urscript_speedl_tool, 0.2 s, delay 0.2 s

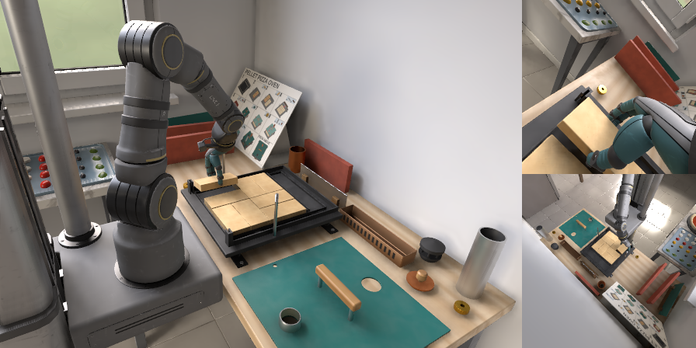R -113 510 899, 10 98 -18, -48 21 85, 51, tips 13 8 105, 17 71 105, 3 71 105. Base. Camera 601, 2 48 88, 100 -4 0

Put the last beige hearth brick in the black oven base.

speedl(in_tool([-0.011, 0.001, 0.023, 0.00, 0.00, 0.00]), a=5)
rq_move(140)
set_thumb([0.000, 0.000, 0.000])
set_index([0.000, 0.000, 0.000])
set_middle([0.000, 0.000, 0.000])
set_base([0.000, 0.000, 0.00])
